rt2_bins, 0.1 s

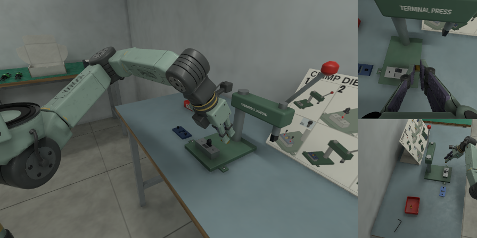R 646 -266 124, 56 -13 -82, -21 -98 0, 11. Base. Camera 211 -467 416, 67 58 -47, 65 -76 -1

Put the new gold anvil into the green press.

0 128 144 127 128 129 122 255 128 128 128
